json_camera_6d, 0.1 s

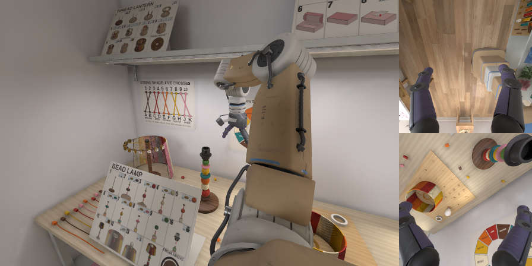R 151 58 630, 8 93 37, -38 -31 87, 126, tips 0 -101 126, 0 102 128. L -518 373 -169, 0 95 33, 36 -30 88, 126, tips 0 75 146, 0 -74 147. Base. Head -69 19. Camera 594, 0 -95 -33
{"right": {"position": [0.151, 0.058, 0.630], "rotation": [-0.923, 0.210, -0.322, -0.375, -0.311, 0.873], "gripper": 0.126, "thumb": [0.000, -0.101, 0.126], "index": [0.000, 0.102, 0.128]}, "left": {"position": [-0.518, 0.373, -0.169], "rotation": [-0.932, -0.117, 0.344, 0.363, -0.303, 0.881], "gripper": 0.126, "thumb": [0.000, 0.075, 0.146], "index": [0.000, -0.074, 0.147]}, "base": [0.000, 0.000, 0.000], "head": [-1.200, 0.330]}

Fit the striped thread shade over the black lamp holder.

{"right": {"position": [0.195, 0.087, 0.620], "rotation": [-0.935, 0.245, -0.256, -0.327, -0.314, 0.891], "gripper": 0.126, "thumb": [0.000, -0.101, 0.127], "index": [0.000, 0.102, 0.129]}, "left": {"position": [-0.518, 0.373, -0.169], "rotation": [-0.932, -0.118, 0.343, 0.363, -0.303, 0.881], "gripper": 0.126, "thumb": [0.000, 0.075, 0.146], "index": [0.000, -0.074, 0.147]}, "base": [0.000, 0.000, 0.000], "head": [-1.200, 0.333]}
